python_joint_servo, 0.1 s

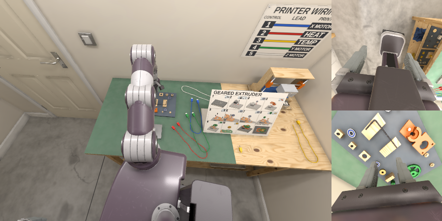R joints 79 65 -3 85 0 34 -54, 149 -657 941, -1 2 -100, 42 91 1, 46. L joints -7 18 20 115 0 28 7, 387 145 1072, 0 0 -100, 0 -100 0, 94. Torso joints 841. Base. Head -79 58. Camera -46 -71 1702, 10 -52 -85, -98 -18 0
right.servo_j([1.382, 1.143, -0.057, 1.476, -0.006, 0.596, -0.946])
right.gripper.move(0.046)
left.servo_j([-0.127, 0.310, 0.350, 2.000, 0.004, 0.481, 0.123])
left.gripper.move(0.094)
torso.move(0.841)
base.move(0.000, 0.000, 0.000)
head.move(-1.386, 1.015)

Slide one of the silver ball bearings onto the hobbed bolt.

right.servo_j([1.382, 1.298, -0.098, 1.258, -0.004, 0.686, -0.948])
left.servo_j([-0.127, 0.311, 0.350, 2.000, 0.003, 0.481, 0.124])
